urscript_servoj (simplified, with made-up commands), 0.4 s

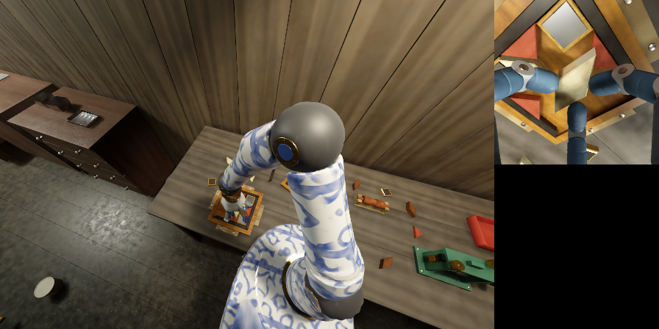R joints -47 30 17 129 -24 23 -29, 224 307 867, 1 0 -100, -38 92 0, 27, tips 0 -25 132, 18 10 133, -16 10 132. Torso joints 570. Base. Camera 7 175 1583, 52 19 -83, 34 -94 0
servoj([-0.8216, 0.5315, 0.2969, 2.2599, -0.4111, 0.3961, -0.4999])
rq_move(206)
set_thumb([0.000, -0.025, 0.132])
set_index([0.018, 0.010, 0.133])
set_middle([-0.016, 0.010, 0.132])
set_torso([0.570])
set_base([0.000, 0.000, 0.0000])

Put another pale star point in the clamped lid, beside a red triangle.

servoj([-0.8641, 0.5925, 0.2495, 2.2580, -0.4544, 0.3337, -0.4743])
rq_move(214)
set_thumb([0.000, -0.023, 0.131])
set_index([0.016, 0.008, 0.132])
set_middle([-0.016, 0.008, 0.132])
